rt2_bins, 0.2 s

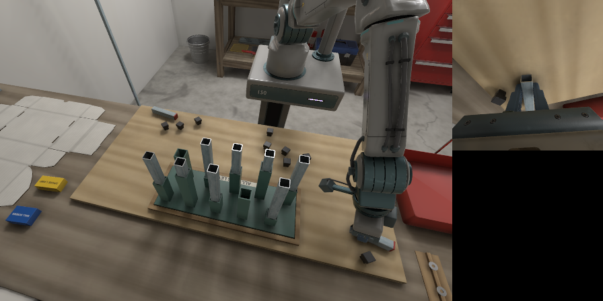R 625 247 31, 8 30 -95, -97 25 0, 19. Base. Camera 873 -30 559, -61 -16 -77, -24 97 -1

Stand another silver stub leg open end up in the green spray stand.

0 129 123 133 125 126 132 255 128 128 128
